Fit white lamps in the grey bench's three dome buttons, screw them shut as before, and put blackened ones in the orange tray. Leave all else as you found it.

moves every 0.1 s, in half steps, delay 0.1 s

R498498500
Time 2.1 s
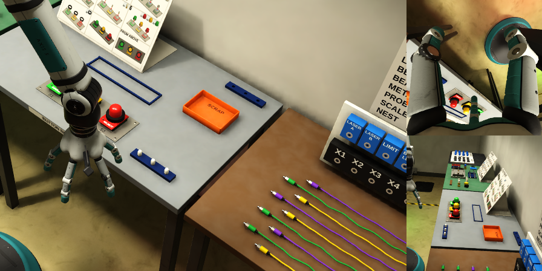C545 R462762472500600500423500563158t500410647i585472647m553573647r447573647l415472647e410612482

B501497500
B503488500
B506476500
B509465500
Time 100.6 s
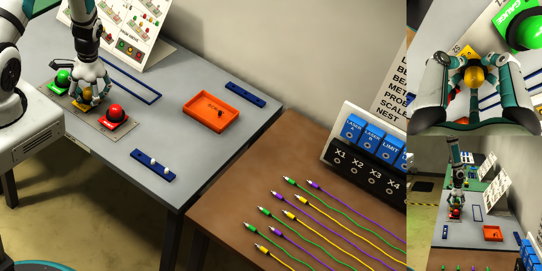C545 R449792572500600500553500585052t500466646i533490647m520528647r480528646l467489647e439634537

R500496498500394500500
R500496498500394500500
R500496498500396500500
R500496498500396500500
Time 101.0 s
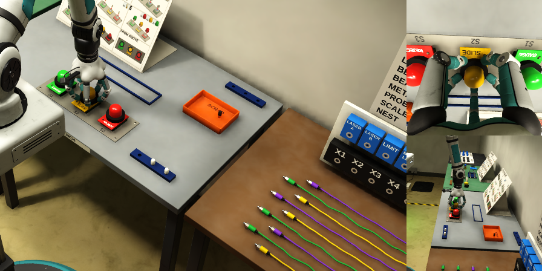C545 R449792572500600500486500599052t500466646i533490647m520528647r480528646l467489647e439634537

R500496498500394500500
R500496498500394500500
R500496498500394500500
R500496498500396500500
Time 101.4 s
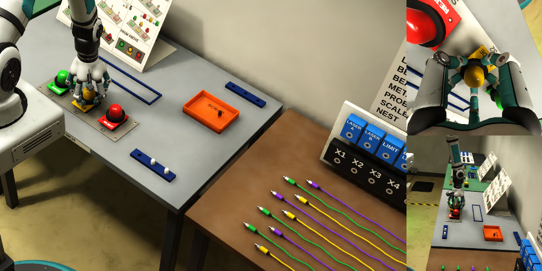C545 R449792572500600500420500560052t500466646i533489647m520528647r480527646l467489647e439634537

R500496498500396500500
R500496498500394500500m497493498r504495498l507504498
R500496498500394500500
R500496498500394500500
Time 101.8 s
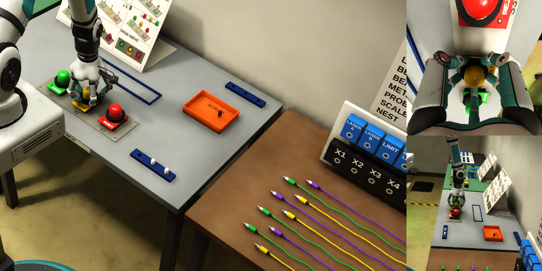C545 R449792572500600500403500475052t500466646i533489647m520528647r480528646l467489647e439634537

R500496498500394502500
R500496498500398502500
R500498496502432500500
R500498496502472500500
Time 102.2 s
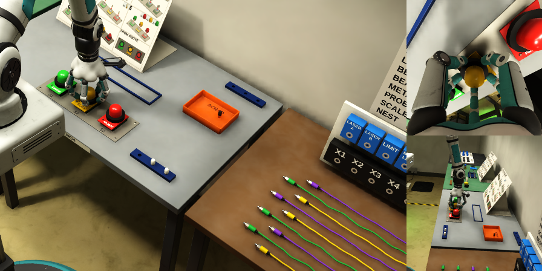C545 R449792572500600499441499420052t500466646i533489647m520528647r480528646l467489647e439634537

R500496498500494500500
hold
hold
Rt500503499i494503498m497494498r503495499l506503498
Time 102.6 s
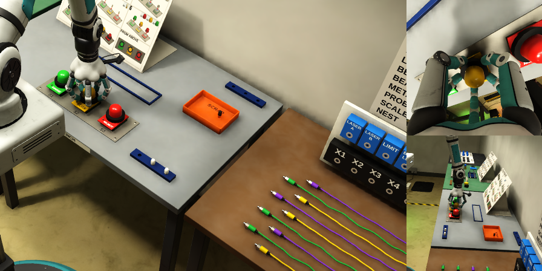C545 R449792572500600500451500413052t500466646i533489647m520528647r480528646l467489647e439634537

Rt500501499i497501499m499498499r501498499l502501499
R500498496500502500500t500499500i501500500m500501500r500500499l499500500
R500498496500510500500r500501500
R500498498500544500500t500499500i501500500m501500500r500501500
R500498498500582500500t500499500i501500500m501501500r499501500l499500500
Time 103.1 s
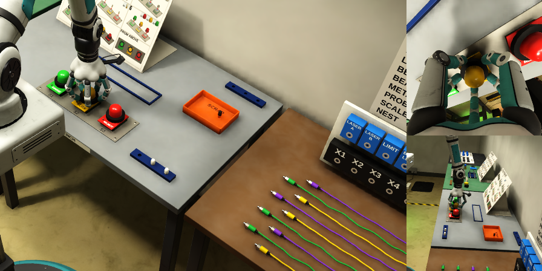C545 R449792572500600500439500421055t500465646i534489647m521529647r480529647l466489647e439634537

R500498496500602500500t500498500i502500500m501502500r498502500l498499500
R500498496500606500500t500496500i504499500m502503500r497503500l496498500
R500498498500606500500m502503500r498502500
R500498498500604500500
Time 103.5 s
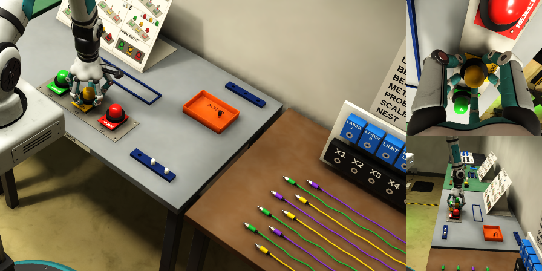C545 R449792572500600500401500487062t500461646i538488647m523532647r477532647l463488647e439634536

R500498498500604500500
R500498496500606500500i500500499m500500499
R502498496500606500500
R502498498500604500500
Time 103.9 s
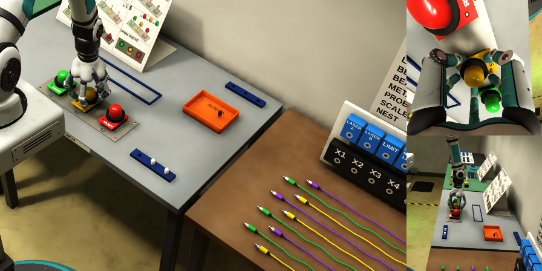C545 R449792572500600500421500561063t500460646i538488647m524532647r477532647l462487647e439634536

R500498498500604500500
R500498498500606500500
R500498498500606500500
R500498498500604500500
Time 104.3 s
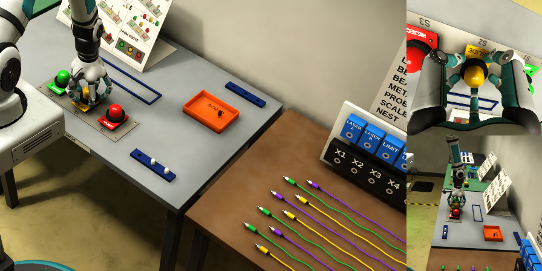C545 R449792572500600500489500599063t500460646i538488646m524532646r477532647l462487647e439634536

R500498496500604500500
R500498496500604500500
R500498498500606500500
R500498498500606500500
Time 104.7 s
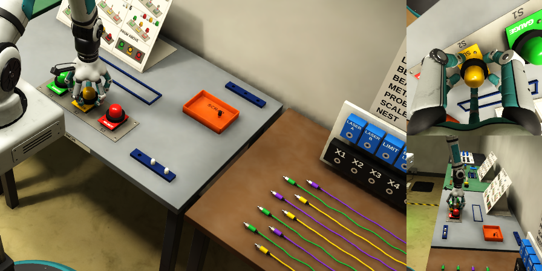C545 R449792572500600500562500578063t500460646i538488646m524532646r477532647l462487647e439634536

R500498496500604500500
R500498496500604500500
R500498498502606500500
R500498498502606500500
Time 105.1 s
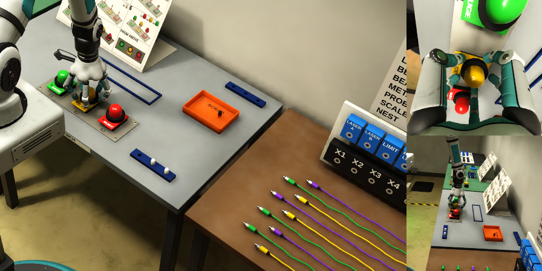C545 R449792572500600500598500520063t500460646i538488646m524532646r477532647l462487647e439634536

R500498498500600500500
R500496498500564500500
R500498498500524500500
R500498496
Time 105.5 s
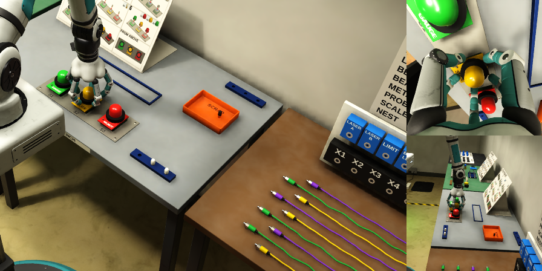C545 R449792572500600500593500462063t500460646i538488646m524532646r477532647l462487647e439634536

hold
Rt500501500i499500500m499499500r501499500l502501499
Rt500504500i496501500m497496500r503496500l506502499
Rl505502500
Rt500504500i496501500m497496500r503496500l504501500
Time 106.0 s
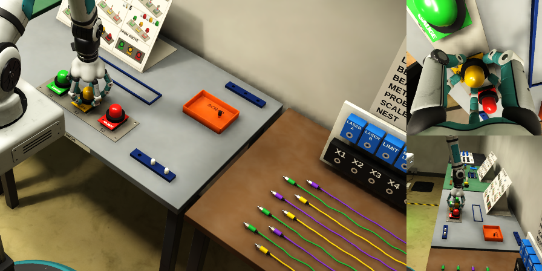C545 R449792572500600500593500462057t500463646i536489646m522530646r479529647l466489646e439634536

R500498498500494500500t500504500i496501500m497496500r503496500l504501500
R500498498500458500500t500499500i496501500m500501500r500499500l505501500
R500498498500418500500t500501500i499500500m499499500r501498499l501501500
R500498498500400500500t500504499i495501499m497494498r505494498l505502498
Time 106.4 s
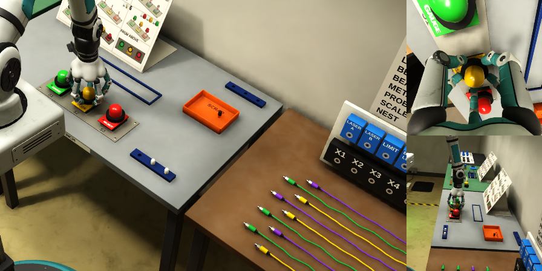C545 R449792572500600500600500493055t500464647i534489647m521530647r479528647l468489647e439634536

R500498498500396500500t500505498i494502497m496493497r505494497l506502497
R500498498500394500500i494502498m496494498
R500498498500394500500t500504499
R500498498500396500500l506503498
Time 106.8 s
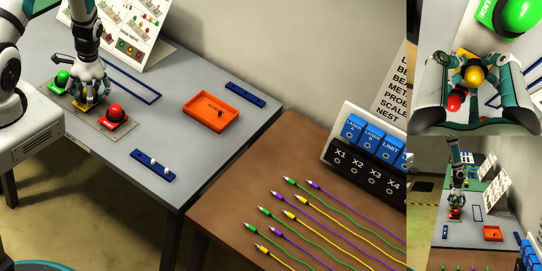C545 R449792572500600500582500558053t500465646i533490646m520528646r479527647l468489646e439634536

R500498498500396500500i495501498r505495498
R500498498500394500500
R500498498500394500500
R500498498500394500500
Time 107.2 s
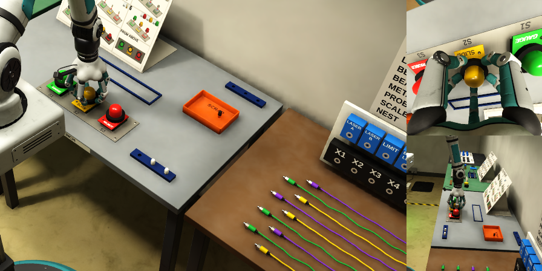C545 R449792572500600500506500600053t500465647i533490646m520528646r479527647l468489646e439634536

R500498498500394502500
R500498498500396502500
R500498496500396500500
R500498496500394500500
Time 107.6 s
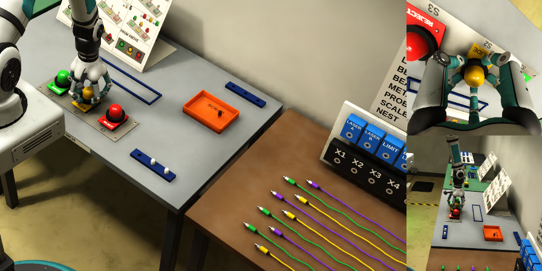C545 R449792572500600500434500575053t500465647i533490646m520528647r479527646l468489646e439634536

R500498496500394500500
R500498496502394500500
R500498496502394500500
R500498496500396500500
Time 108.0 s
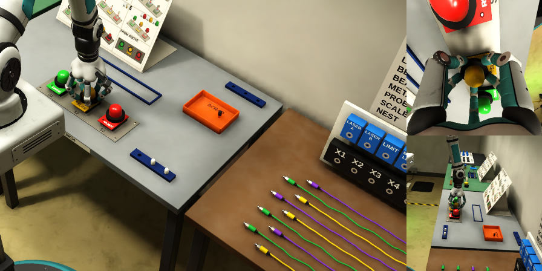C545 R449792572500600500400500505053t500465647i533490646m520528647r479527647l468489646e439634536

R500498498500396500500
R500498496500394500500
R500496496500394500500i494500499m496495498l505503499
R500498496500398500500
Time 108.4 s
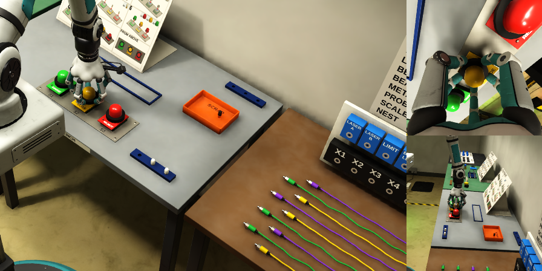C545 R449792572500600500420500440053t500465647i533490646m520528647r479527647l468489646e439634536

R500498498500430500500
R500498498500472500500
hold
hold
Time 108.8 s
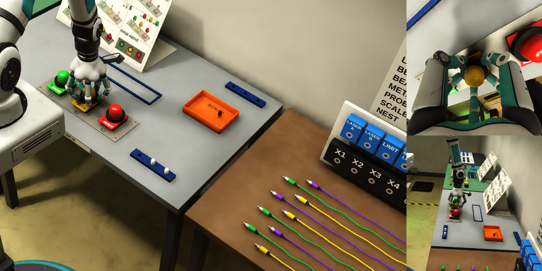C545 R449792572500600500451500413053t500465647i533489647m520528647r479527647l468489647e439634536

Rt500503499i497501499m497497499r503497499l503501499
Rt500501500i499500500m500499500r501499500l501500500
Rt500499500i501500500m500501500r500501500l499500500
R500498496500508500500m500501500r500501500l499500500
R500498496500546500500t500499500i501499500m500501500r499501500l499500500
R502498498500584500500t500499500i501499500m501501500l499500500
R502498498500602500500t500496500i504499500m502503500r497503500l496498500
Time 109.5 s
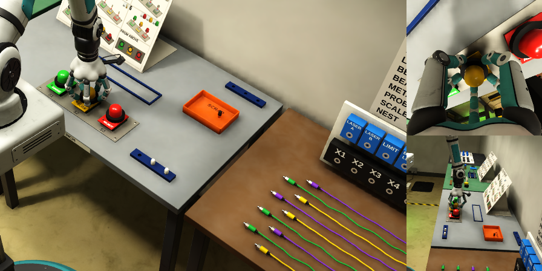C545 R449792572500600499432499427056t500463647i535488647m521530647r478529647l466489647e439634536

R500498498500604500500t500497500
R500498496500604500500
R500498496500604500500r500501500
R500498498500604500500
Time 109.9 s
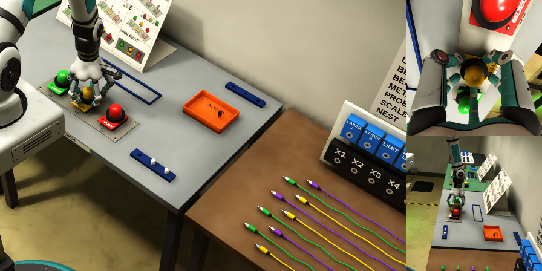C545 R449792572499600500400499496063t500460647i538488647m523532647r476531647l463487647e439634536

R500498498500604500500
R500498498500606498500r500501500
R500498498500606498500
R500498498500604500500
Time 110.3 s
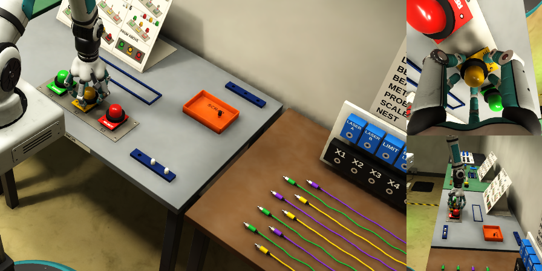C545 R449792572500600500421500561063t500460647i538488647m523532647r476532647l462487647e439634536

R500498496502604500500
R502498496502604500500
R500498498500604500500
R500498500500606500500
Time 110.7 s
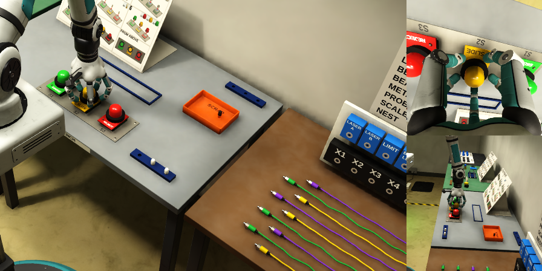C545 R449792572500600500497500600063t500460647i538488647m523532647r476532647l462487647e439634536

R500498498500606500500
R500498496500604500500
R500498496502604500500
R500498498502604500500
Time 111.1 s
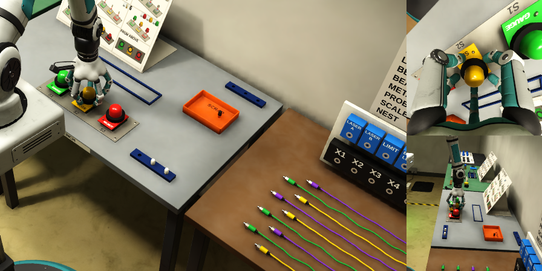C545 R449792572500600500569500573063t500460647i538488647m523532647r476532647l462487647e439634536

R500498498500604500500
R502498498500604500500
R500498498502604500500
R500498496502600500500
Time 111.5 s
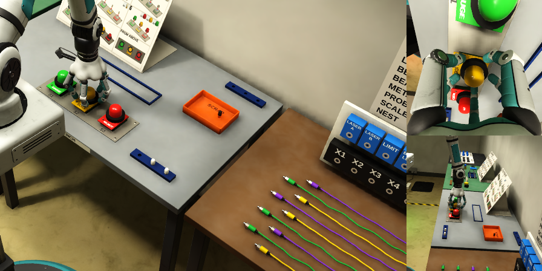C545 R449792572501600500600499502063t500460647i538488647m523532647r476532647l462487647e439634536

R500498496500566500500
hold
R500498498500504500500
hold
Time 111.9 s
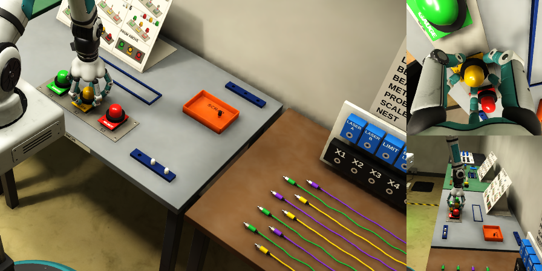C545 R449792572501600500593499464063t500460647i538488647m523532647r476532647l462487647e439634536

hold
Rt500502500i498500500m499498500r502498500l502501500
Rt500506500i495502500m497495500r504495500l506502500
R500498498500498500500
R500498498500490500500t500506500i495502500m497495500r504495500l506502500
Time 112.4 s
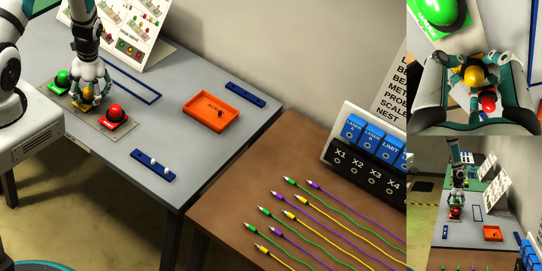C545 R449792572501600500593499464055t500465647i535489647m521529647r479529647l466488647e439634536

R500498498500454500500t500501500i495502500m496495500r502497500l501501500
R500498496500418500500t500503498i496501498m497496498r503496498l505502498
R500498496500400502500t500506497i493501497m496494496r505493496l508503496
R500498496500396502500t500506498m497494497r505494497
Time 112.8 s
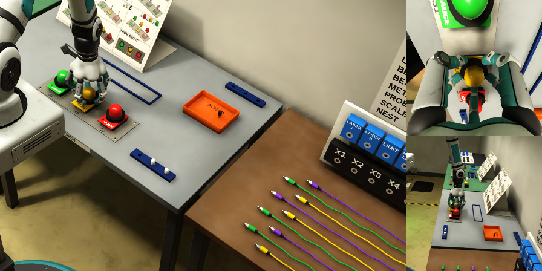C545 R449792572501600500600499505053t500465647i534490647m520528647r479528647l467489647e439634536

R500498498502394500500l507503498
R500496498502394500500m496494498
R500496498500396500500
R500498498500396500500
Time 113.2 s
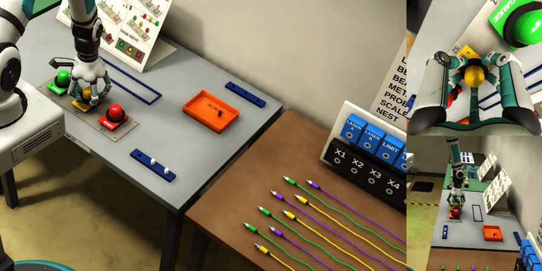C545 R449792572500600500566500575052t500466647i534489647m520528647r480528647l468489647e439634536

R500498498500394500500
R500498498500394500500
R500498498500396500500
R500498498500396500500
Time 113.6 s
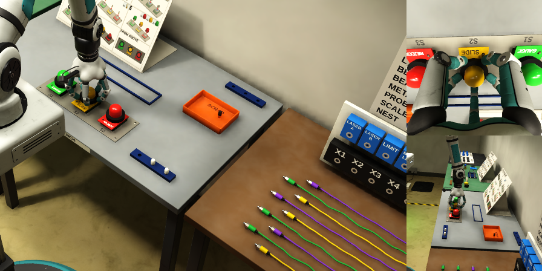C545 R449792572500600500493500600052t500466647i533489646m520528647r480528647l468489647e439634536

R500498498500394500500
R500498496500394500500
R500498496500396500500
R500498498500396500500
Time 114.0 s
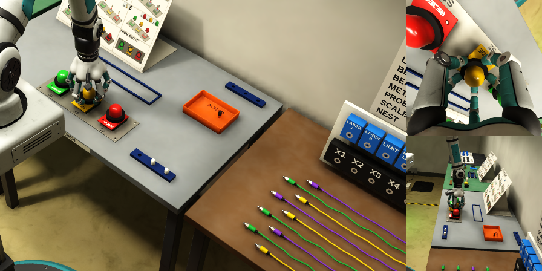C545 R449792572500600500424500565052t500466647i533489646m520528647r480528647l468489647e439634536

R500498498500396500500
R500498496500396500500
R500496496500394500500
R500496498500394500500
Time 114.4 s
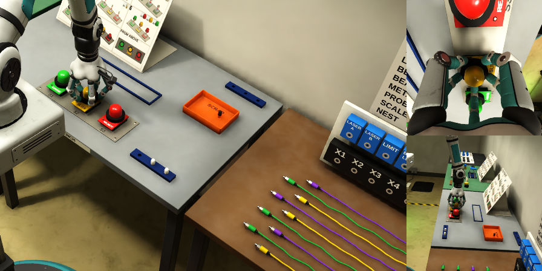C545 R449791572500600500402500483052t500466647i533489646m520528647r480528647l468489647e439634536

R500496498500396500500
R502494498500396500500
R500494496500400500500
R500496496500434500500
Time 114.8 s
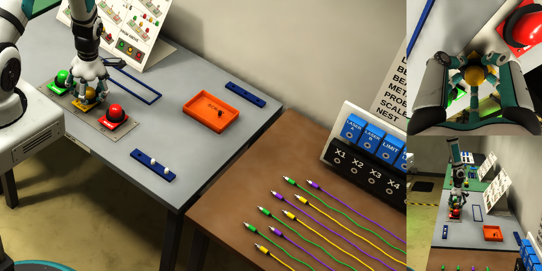C545 R449791572500600500435500424052t500466647i533489646m520528647r480528647l468489647e439633536

hold
hold
Ri494502498r503493498l507503497
Rt500504499i495502499m497495499r502495499l506503498
Rt500502499i498501499m499498499r501498499l502501499
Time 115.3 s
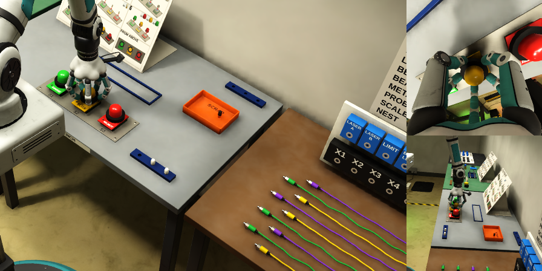C545 R449791572500600499451500413052t500466647i533489646m520528647r480528647l468489647e439633536

R500498498500498500500t500499500i500499500m500500499r500501500l499500500
Ri500499500m500501500
Rt500499500i501499500m500501500r500501500l499500500
Rt500499500m501501500r499501500
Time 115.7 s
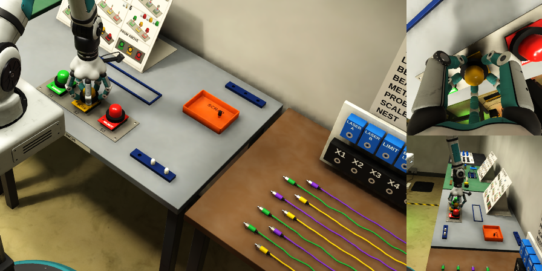C545 R449791572500600499451500413055t500464647i535489647m521529647r479529647l466489647e439633536

R500496498t500497500i503499500m502502500r498502500l497499500
R500488498t500496500i504499500m503503500r497503500l495498500
R500482496500498502500i503499500m502503500l496499500
R500486496i501500500
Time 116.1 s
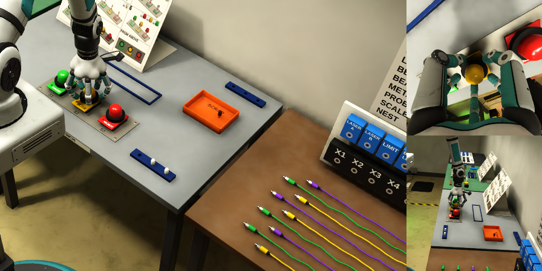C545 R449789572500600499452500413062t500461647i538488647m523531647r477532647l463487647e438633536

R502494498502500500500
hold
hold
Rt500502500i498500500m499498500r502498500l503501500
Rt500506500i495502500m497496500r504495500l506502500
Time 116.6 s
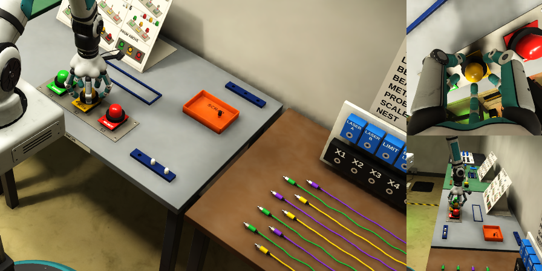C545 R449788572500600500452500412064t500460647i538488647m524532647r476533647l462487647e439631535

R500496498500498500500i495502500m497496500
Rt500506500i495502500m497496500r504495500l506502500
R500498498t500506500i495502500m497496500r504495500l506502500
Rt500506500i495501500m497496500r504495500l506502500
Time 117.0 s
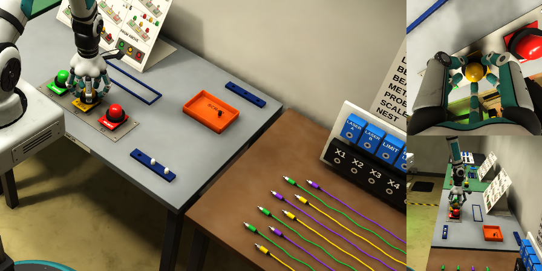C545 R449788572500600500453500412051t500467647i533490647m520528647r481527647l468490647e438631535

R500498496500498500500t500506500i495501500m497496500r504494500l506502500
Rt500506500i495501500m497496500r504494500l506502500
R500498498t500506500i495502500m497496500r504494500l506502500
Rt500504500i495502500m497495500r501498499l506502499
